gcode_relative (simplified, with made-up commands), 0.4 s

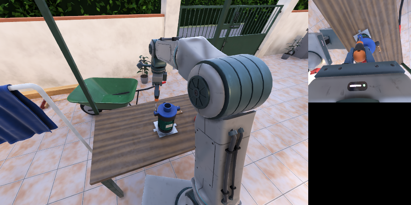R 503 204 381, 0 2 -100, 100 6 0, 31. Base. Head 7 42. Camera 6 160 751, 73 9 -67, 12 -99 0

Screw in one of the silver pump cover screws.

G91 G1 X-0.6 Y0.2 Z13.3 A0.1 B0.0 C-7.1 S0.0
